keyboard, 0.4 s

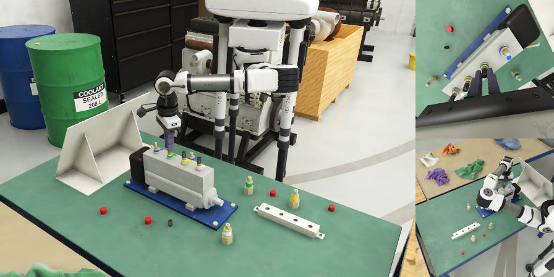R -124 603 1037, 0 100 1, -44 -1 90, 13. Base. Camera 809, 1 48 87, 100 -1 0

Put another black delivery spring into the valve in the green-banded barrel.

> f4 z16
